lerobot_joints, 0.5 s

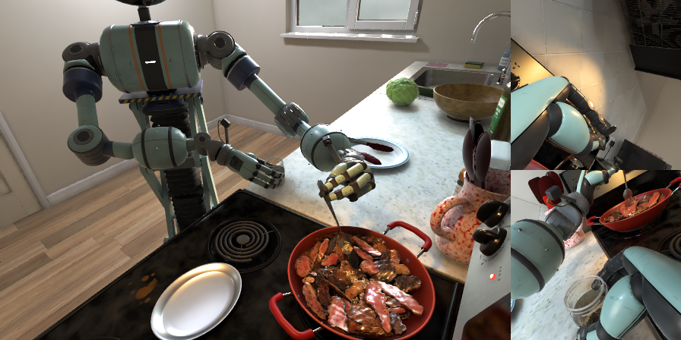R joints 59 -6 -92 85 11 -35 124, 416 348 63, -23 83 -51, 96 27 1, 53, tips 15 11 124, 21 79 125, 4 79 125, -12 77 122. L joints 37 38 -13 58 -25 36 131, 731 396 205, 57 -82 -3, -69 -46 -55, 0, tips 15 -41 124, 24 -52 125, 5 -52 125, -10 -43 56. Torso joints 478. Camera 1143 236 518, -85 7 -52, 11 99 -6
{"right_j1.pos": 59.2, "right_j2.pos": -5.6, "right_j3.pos": -92.0, "right_j4.pos": 85.2, "right_j5.pos": 11.0, "right_j6.pos": -34.8, "right_j7.pos": 123.8, "right_grip.pos": 55, "right_thumb_x.pos": 15.2, "right_thumb_y.pos": 10.9, "right_thumb_z.pos": 124.4, "right_index_x.pos": 20.6, "right_index_y.pos": 78.8, "right_index_z.pos": 125.3, "right_middle_x.pos": 4.1, "right_middle_y.pos": 79.2, "right_middle_z.pos": 124.9, "right_ring_x.pos": -12.2, "right_ring_y.pos": 77.2, "right_ring_z.pos": 121.7, "left_j1.pos": 37.5, "left_j2.pos": 38.2, "left_j3.pos": -13.4, "left_j4.pos": 57.6, "left_j5.pos": -25.4, "left_j6.pos": 35.9, "left_j7.pos": 131.2, "left_grip.pos": 0, "left_thumb_x.pos": 14.6, "left_thumb_y.pos": -41.3, "left_thumb_z.pos": 123.6, "left_index_x.pos": 23.7, "left_index_y.pos": -52.1, "left_index_z.pos": 125.2, "left_middle_x.pos": 4.9, "left_middle_y.pos": -51.9, "left_middle_z.pos": 124.8, "left_ring_x.pos": -10.1, "left_ring_y.pos": -43.1, "left_ring_z.pos": 56.0, "t1.pos": 478.1}

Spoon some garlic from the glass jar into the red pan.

{"right_j1.pos": 57.6, "right_j2.pos": -6.1, "right_j3.pos": -92.3, "right_j4.pos": 83.7, "right_j5.pos": 10.1, "right_j6.pos": -34.2, "right_j7.pos": 123.3, "right_grip.pos": 40, "right_thumb_x.pos": 16.1, "right_thumb_y.pos": 42.8, "right_thumb_z.pos": 118.4, "right_index_x.pos": 20.1, "right_index_y.pos": 63.1, "right_index_z.pos": 122.4, "right_middle_x.pos": 4.0, "right_middle_y.pos": 69.0, "right_middle_z.pos": 122.4, "right_ring_x.pos": -12.3, "right_ring_y.pos": 74.4, "right_ring_z.pos": 120.7, "left_j1.pos": 43.4, "left_j2.pos": 42.9, "left_j3.pos": -23.6, "left_j4.pos": 55.7, "left_j5.pos": -24.5, "left_j6.pos": 28.6, "left_j7.pos": 150.9, "left_grip.pos": 0, "left_thumb_x.pos": 15.9, "left_thumb_y.pos": -60.6, "left_thumb_z.pos": 114.9, "left_index_x.pos": 20.9, "left_index_y.pos": -41.3, "left_index_z.pos": 120.4, "left_middle_x.pos": 5.4, "left_middle_y.pos": -43.9, "left_middle_z.pos": 120.5, "left_ring_x.pos": -10.1, "left_ring_y.pos": -43.2, "left_ring_z.pos": 56.0, "t1.pos": 478.1}
